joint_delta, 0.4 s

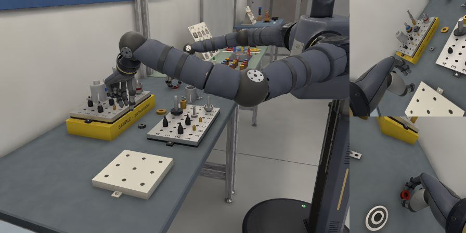R joints 76 59 -86 58 112 -48 -41, 640 -456 14, 0 0 -100, 87 49 0, 24, tips 15 27 124, 24 66 125, 6 65 125, -10 40 61, -21 40 55. L joints 80 39 -52 56 85 -80 -33, 689 300 192, 0 0 -100, -70 71 0, 31, tips 15 -23 124, 24 -69 125, 6 -70 125, -10 -40 66, -22 -39 59. Torso joints 676. Base. Camera 424 1098 504, 13 -91 -40, -99 -12 -4

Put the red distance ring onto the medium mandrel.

R510505503508495488504485t500508498i499497499m500497499r500500498l500501497 L500501500501500500500500t500500500m500500500r500500499l500500500 B500500500
